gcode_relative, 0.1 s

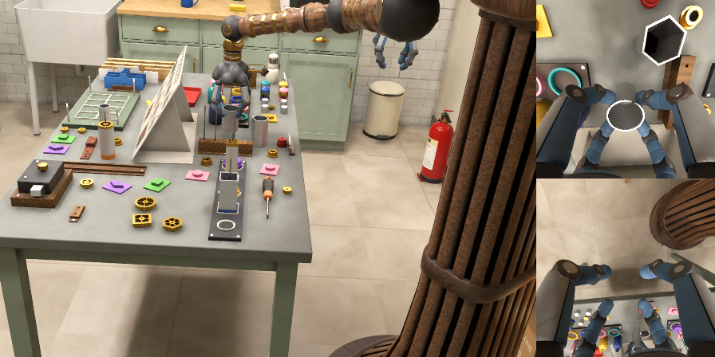R 526 -301 307, 0 0 -100, 0 100 0, 69, tips 0 -45 179, 44 0 179, 0 44 179, -44 0 179. L 849 116 104, 0 0 -100, -99 -11 0, 52, tips 0 35 178, 36 1 177, 0 -36 177, -36 0 178. Base. Camera -680 1238 872, 67 -57 -48, -62 -78 6

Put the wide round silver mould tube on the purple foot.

T1 G91 G1 X-0.3 Y-0.2 Z0.1 A0.0 B0.0 C0.0 S69.0
T2 G91 G1 X-12.2 Y7.0 Z19.4 A0.0 B0.0 C0.0 S36.9
T2 M100 (index) 0.9 -0.7 1.0
